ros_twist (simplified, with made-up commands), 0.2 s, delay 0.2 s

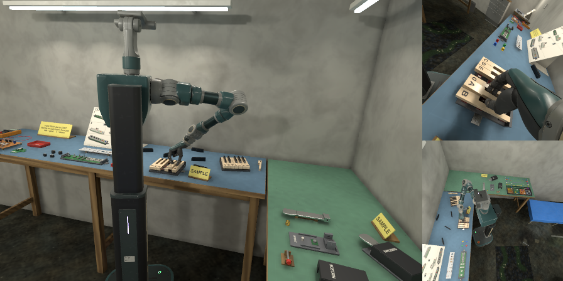R 268 -193 50, -12 6 -99, 33 94 2, 15, tips 15 31 125, 24 61 126, 6 60 125, -10 43 56, -22 42 51. Base. Camera -1089 -217 590, 95 -13 -28, -12 -99 5

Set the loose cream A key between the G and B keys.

twist: {linear: {x: -0.001, y: -0.001, z: 0.025}, angular: {x: -0.04, y: -0.06, z: 0.00}}
gripper: {position: 0.015}
thumb: {thumb_x: 0.000, thumb_y: 0.000, thumb_z: 0.000}
index: {index_x: 0.000, index_y: 0.006, index_z: 0.000}
middle: {middle_x: 0.000, middle_y: 0.010, middle_z: 0.001}
ring: {ring_x: 0.000, ring_y: 0.000, ring_z: 0.000}
little: {little_x: 0.000, little_y: 0.000, little_z: 0.000}
cmd_vel: {linear: {x: 0.000, y: 0.000}, angular: {z: 0.00}}
